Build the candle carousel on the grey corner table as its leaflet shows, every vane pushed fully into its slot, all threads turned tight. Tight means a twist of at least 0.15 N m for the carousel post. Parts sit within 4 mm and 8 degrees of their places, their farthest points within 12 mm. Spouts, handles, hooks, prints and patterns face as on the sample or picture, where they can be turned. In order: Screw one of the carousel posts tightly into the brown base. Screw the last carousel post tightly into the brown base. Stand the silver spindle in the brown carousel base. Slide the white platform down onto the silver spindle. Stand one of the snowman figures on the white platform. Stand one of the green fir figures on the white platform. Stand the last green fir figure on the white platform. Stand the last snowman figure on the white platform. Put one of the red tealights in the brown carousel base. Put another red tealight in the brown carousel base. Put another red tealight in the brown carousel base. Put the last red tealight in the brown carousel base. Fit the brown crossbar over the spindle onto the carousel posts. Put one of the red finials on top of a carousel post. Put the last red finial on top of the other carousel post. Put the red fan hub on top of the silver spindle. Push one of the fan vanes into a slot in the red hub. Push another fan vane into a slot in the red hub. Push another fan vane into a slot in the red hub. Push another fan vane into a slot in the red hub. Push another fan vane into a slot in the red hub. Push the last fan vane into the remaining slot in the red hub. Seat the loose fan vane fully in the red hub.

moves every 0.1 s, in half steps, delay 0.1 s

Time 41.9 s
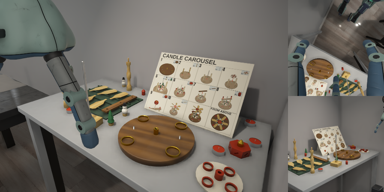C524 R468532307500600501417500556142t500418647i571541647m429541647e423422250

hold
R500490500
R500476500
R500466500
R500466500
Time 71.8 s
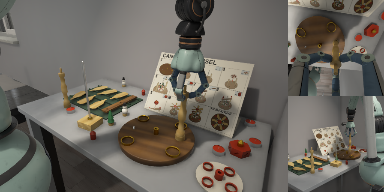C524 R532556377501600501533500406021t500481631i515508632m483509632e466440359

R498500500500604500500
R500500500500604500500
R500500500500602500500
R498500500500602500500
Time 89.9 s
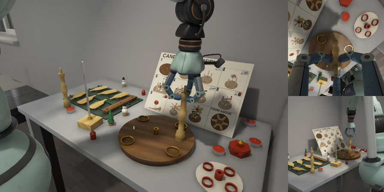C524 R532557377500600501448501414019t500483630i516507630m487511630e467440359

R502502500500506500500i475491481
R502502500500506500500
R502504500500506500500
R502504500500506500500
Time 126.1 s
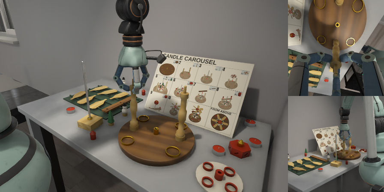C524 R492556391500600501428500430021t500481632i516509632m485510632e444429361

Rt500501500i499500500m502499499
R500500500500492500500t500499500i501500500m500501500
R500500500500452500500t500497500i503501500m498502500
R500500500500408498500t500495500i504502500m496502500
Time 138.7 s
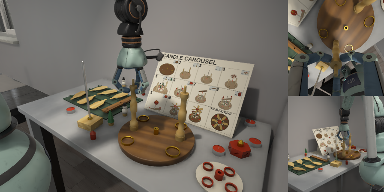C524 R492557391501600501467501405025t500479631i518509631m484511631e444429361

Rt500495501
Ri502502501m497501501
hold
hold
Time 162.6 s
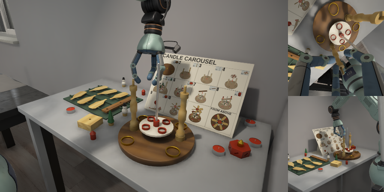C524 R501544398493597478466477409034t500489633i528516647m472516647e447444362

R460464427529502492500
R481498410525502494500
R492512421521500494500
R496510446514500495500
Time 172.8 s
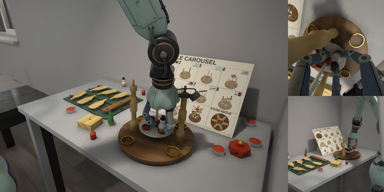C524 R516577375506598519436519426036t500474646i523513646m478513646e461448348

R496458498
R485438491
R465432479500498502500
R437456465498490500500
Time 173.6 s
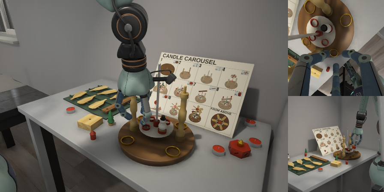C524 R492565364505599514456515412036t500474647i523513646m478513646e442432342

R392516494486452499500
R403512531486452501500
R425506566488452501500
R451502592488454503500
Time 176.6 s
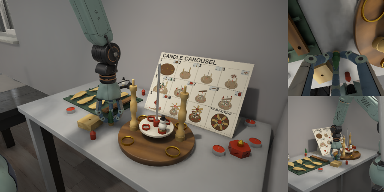C524 R469590407500600500510500401018t500484647i515509647m485509647e444452375

Rt500504498i495497498m505498498
Rt500508498i491495497m509495497
Rt500510496i488493494m512493494
R500498500t500509496
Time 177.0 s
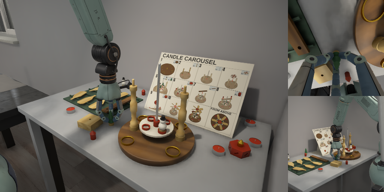C524 R469590407500600500510500401016t500485646i514508647m486508647e444452375

R500480500
R500456500
R500424500
R500404496
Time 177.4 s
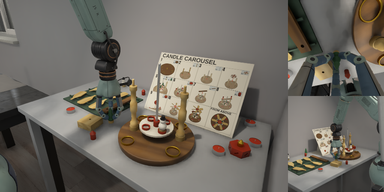C524 R469584407500600500510500401015t500486646i514508647m486508647e440446370

R510404479502508498500
R522420454504520496500
R526452424504528498500
R526478402504534498500
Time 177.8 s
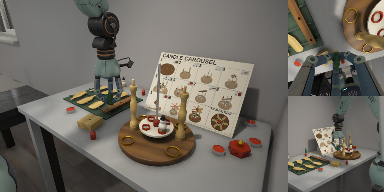C524 R472565400502600503501503400015t500486646i514508647m486508647e434434357

R526492392504536496500
R530494396506536496500
R552488418506536496500
R578480450506536496500
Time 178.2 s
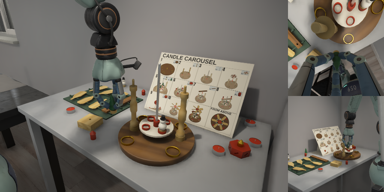C524 R478563378505600507474508404015t500486646i514508647m486508647e433430346

R595480493506536498500
R596490524506532498500
R576526532502520498500
R548558524500508498500
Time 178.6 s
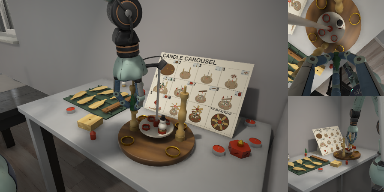C524 R498560377508599511452513414015t500486646i514508647m486508647e443434347

R523562514
R506548504
R498528500
hold
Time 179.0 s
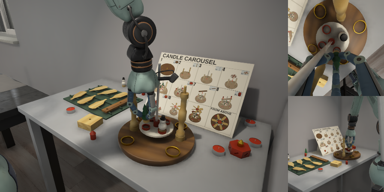C524 R502572379509599510450513414015t500486646i514508647m486508647e450441351

hold
hold
R502508502498500504500
R502518502498500506500
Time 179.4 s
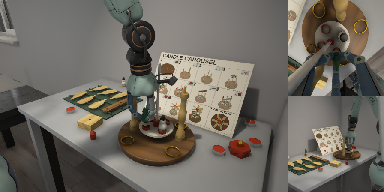C524 R502572379508599510450512414015t500486646i514508647m486508647e451441352

R502520502
R502516502500500502500
R500510500
hold
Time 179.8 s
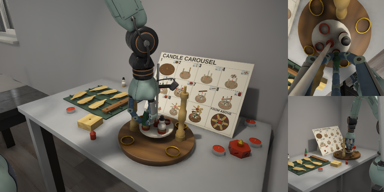C524 R503576380506599509450511414015t500486646i514508647m486508647e453444353

hold
hold
Rt500504498i494497497m506496497
Rt500499500i499500500m501500500
Rt500498500i502501500m498501500
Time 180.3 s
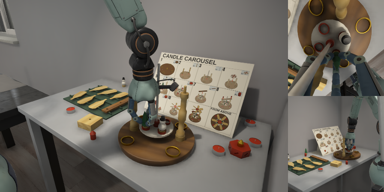C524 R503576380506599509450511414016t500485646i514508647m486508647e453444353

Rt500496500i504502500m496502500
Rt500491499i508504499m492505499
Rt500492500m494504500
Ri504503500
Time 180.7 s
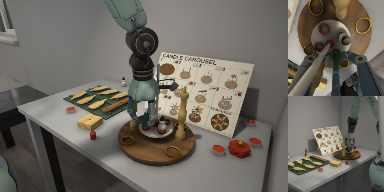C524 R503576380506599509450511414028t500479646i519511647m480511647e453444353

Ri501501500m499501500
hold
hold
R500486500
R500464500
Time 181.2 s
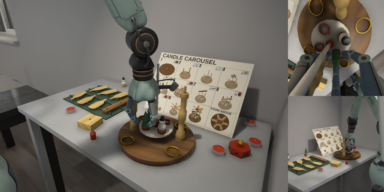C524 R503575380506599509450511414034t500475646i522513646m478513647e453443353

R498434500
R492408499
R478394498
R458394499
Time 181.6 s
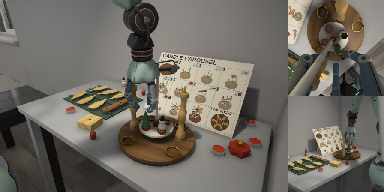C524 R500557380506599509450511414034t500475646i522513646m478513647e441434347

R439404509
R426416526
R434444555
R457480589
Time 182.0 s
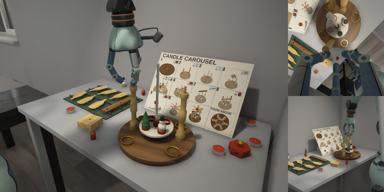C524 R486539385507599509450511414034t500475646i522513646m478513647e425425341

R492516604
R524544600
R544566580
R554582556
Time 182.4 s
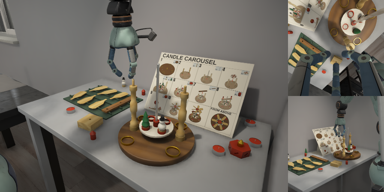C524 R489547406506600508450510414034t500475646i522513646m478513647e434433354

R548582534
R531568514
R514542503
R504518500
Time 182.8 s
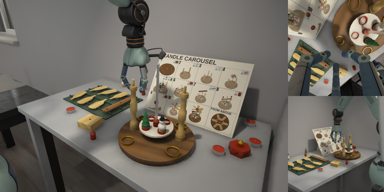C524 R496560410505599509450510414034t500475646i522513646m478513647e444442362

hold
hold
B501500500
B508496500
B521490500
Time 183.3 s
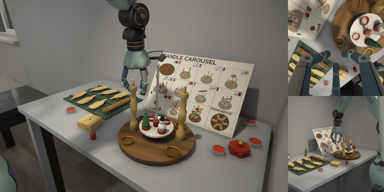C524 R496561410506599509450511414034t500475646i522513646m478513647e445442362

B536484500
B546480501
B550479501
B546480500
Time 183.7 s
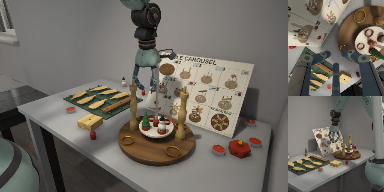C524 R511561420506599509450511414034t500475646i522513646m478513647e461442373

B538484500
B526489500
hold
hold
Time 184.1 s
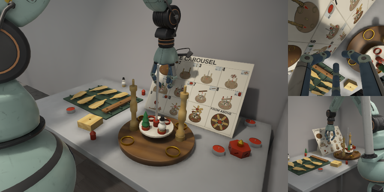C524 R525562429505599509450510414034t500475646i522513646m478513647e473442380

hold
hold
hold
hold
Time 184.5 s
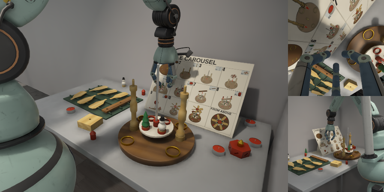C524 R524561428506599509450511414034t500475646i522513646m478513647e472442380

hold
hold
R490488503498486498500t500498500i501501500m499501500
R477478508496468498500
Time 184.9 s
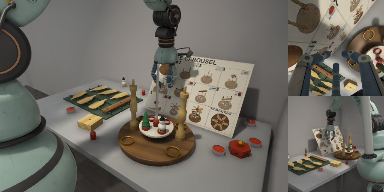C524 R524561428506599509451511414034t500475646i522513646m478513647e471441380

R453476514496448496500
R432484521494434494500
R422490526492426493500
R419496530492424495500
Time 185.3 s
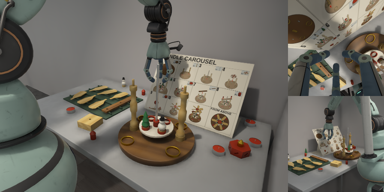C524 R512556432507599508490508401037t500473646i523513646m477514647e463437379

R419500534492424495500
R421504536494424496500
R425506538494424496500
R430508545492424495500
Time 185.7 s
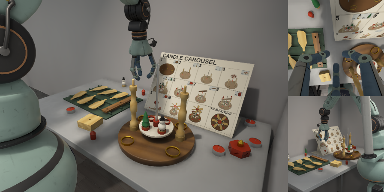C524 R495557440507600506547502412037t500473646i523514647m477514647e456436382

R443512558492424497500
R463514569492424497500
R492516578492424497500
R520518576492426497500
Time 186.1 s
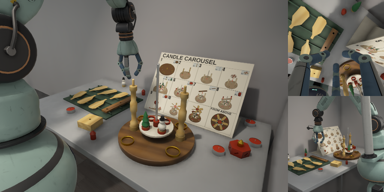C524 R485559453508600504588495452037t500473646i523514646m477514647e455442392

R541518569492424497500
R551516566494422498500
R557516563494422498500
R561518561492422497500
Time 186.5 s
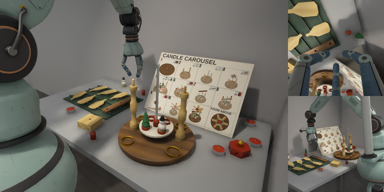C524 R494563468508600502599492508037t500473646i523514647m477514647e461454402

R562520557492424497500
R560524553492426497500
R558530551492426497500
R551536544494430498500
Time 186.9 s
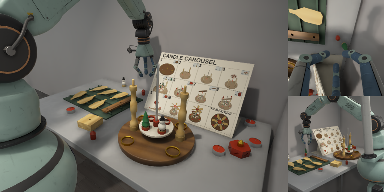C524 R507567480508600500579494561037t500473646i523514647m477514647e468471411

R534540527496450500500
R515538511498474500500
R504522504500490498500
hold
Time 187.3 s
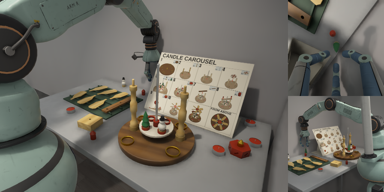C524 R513575485508600499556496583037t500473646i523514647m477514647e471481415

hold
hold
R498518500
R498538500
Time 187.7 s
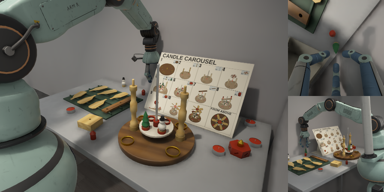C524 R513576485509600500556495583037t500473646i523514647m477514647e471481415

R498552500500498500500
R500558500
R500548500
R500530500
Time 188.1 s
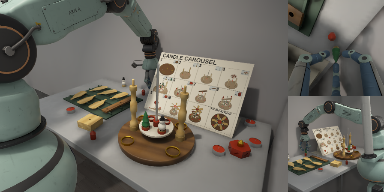C524 R513587485509600500555495583037t500473646i523514647m477514647e471488417

R500514500
hold
R500500500
hold
Rt500506500i495497500m505497500
Rt500512500i490494500m510494500
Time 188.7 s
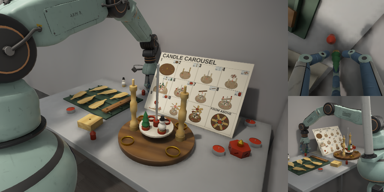C524 R513590485509600500555495583037t500474646i523514647m477514647e472489417

Rt500512500i490494500m510494500
Rt500503499i495497498m505497498
Rt500501500i499499500m501499500
Rt500503499i496497498m505497498
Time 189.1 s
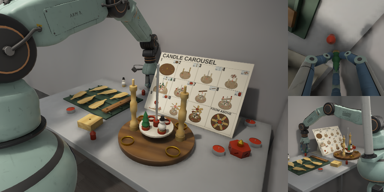C524 R513590485509600500555495583019t500483646i515509646m485509647e472489417

Rt500508497i492495496m509495496
Rt500509496i488493494m512493494
R500496500
R500476500
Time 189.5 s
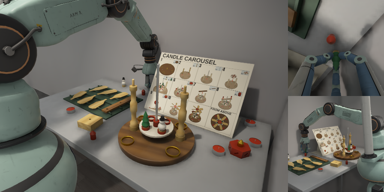C524 R513590485509600500555495583016t500484646i514508646m486508646e472489417

R500450500
R500418500
R494398496i490495495
R470406474
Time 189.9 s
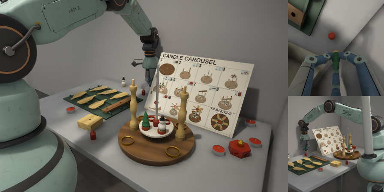C524 R513576485509600500555495583016t500484646i514508646m486508646e470478414

R444430450
R434454425
R441472407500504502500
R470480393500522504500
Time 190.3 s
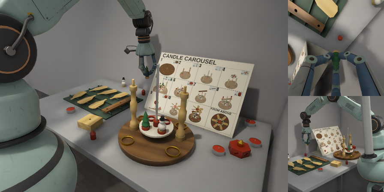C524 R501563473509600501555494583016t500484646i514508646m486508646e462455403

R505484388498542504500
R531486388496560506500
R549486391496574506500
R558488392496582504500
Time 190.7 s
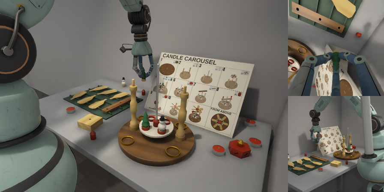C524 R503559449506600497581497559016t500484646i514508646m486508646e464444390

R558490396494580502500
R554490396494580502500
R549490391492580499500
R539494389490578497500
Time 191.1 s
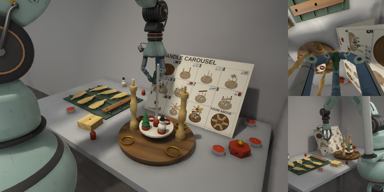C524 R515557425501600492600500502016t500484646i514508646m486508646e468440380

R529498386490578497500
R521502383490580497500
R515512387488578495500
R509542412488564495500
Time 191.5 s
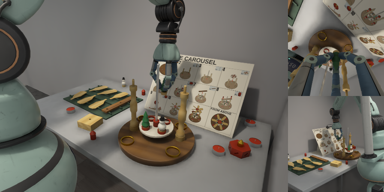C524 R520557400496599487584496445016t500484646i514508646m486508646e471437372

R503568440490550495500
R500570468494528498500
R501552490
R498530500
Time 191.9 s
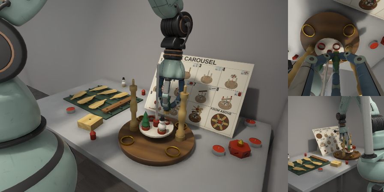C524 R521570389493598483563491423016t500484646i514508646m486508646e478442373

hold
hold
hold
R502506500506500498500
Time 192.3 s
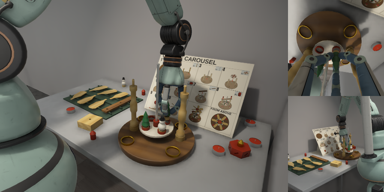C524 R521572389493598483563491423016t500484646i514508646m486508646e479443374

R502514498510500495500
R500516496
R500516500
R500512502
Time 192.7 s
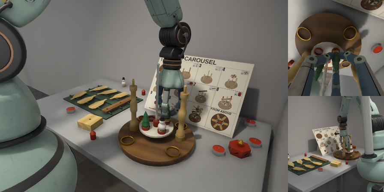C524 R521575389496599487563493423016t500484646i514508646m486508646e480443373

R500504504
hold
hold
hold
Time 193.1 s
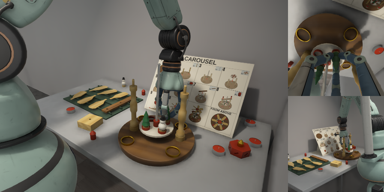C524 R521576389496599487563493423016t500484646i514508646m486508646e480444374

hold
Rt500504498i495497498m506497497
Rt500500499i499500500m501500500
Rt500498500i502501500m498501500
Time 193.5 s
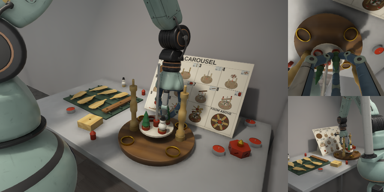C524 R521576389496599487563493423016t500484646i514508646m486508646e480444374

Rt500496500i503502500m496502500
Rt500489500i509505499m491505499
Ri509505500m491505500
Rt500493500i507504500m494504500
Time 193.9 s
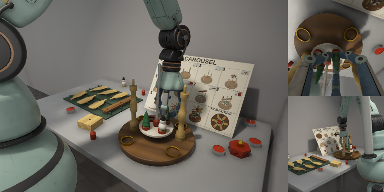C524 R521576389496599487563493423029t500477646i519511646m481511646e480444374

hold
hold
hold
R500488500
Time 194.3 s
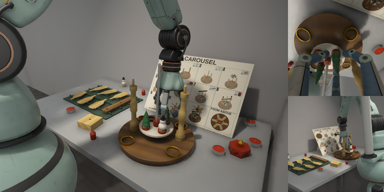C524 R521576389496599487563493423039t500472646i524514646m476514646e480444374

R500464500
R497442512502492500500
R493430536504476498500
R491440567504456498500
